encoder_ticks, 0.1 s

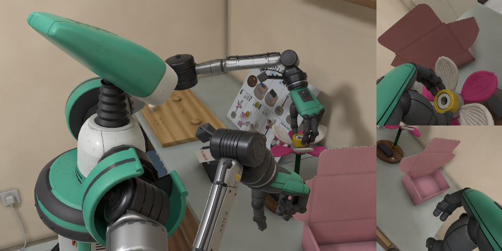R joints 146 110 -85 141 109 -98 19, 278 -319 1135, 0 0 -100, 96 30 -1, 37, tips 15 21 124, 24 73 126, 6 73 126, -10 40 66, -21 39 60. L joints 103 30 -85 65 119 -75 -54, 589 71 1030, 1 0 -100, -4 100 0, 35, tips 17 -21 124, 24 -72 125, 6 -70 125, -10 -43 56, -22 -42 51. Torso joints 233. Base. Camera -39 -837 1649, 26 84 -47, 95 -32 -4
3704,3300,1080,3648,3286,931,2267,37,15,21,124,24,73,126,6,73,126,-10,40,66,-21,39,60,3215,2386,1086,2789,3404,1190,1438,35,17,-21,124,24,-72,125,6,-70,125,-10,-43,56,-22,-42,51,233,0,0,2048

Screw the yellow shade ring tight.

3703,3298,1079,3647,3285,932,2267,37,15,20,125,24,72,126,6,72,126,-10,40,66,-21,39,60,3200,2250,1123,2556,3438,983,1140,20,15,-36,121,23,-65,124,6,-63,123,-10,-42,57,-21,-41,51,233,0,0,2048
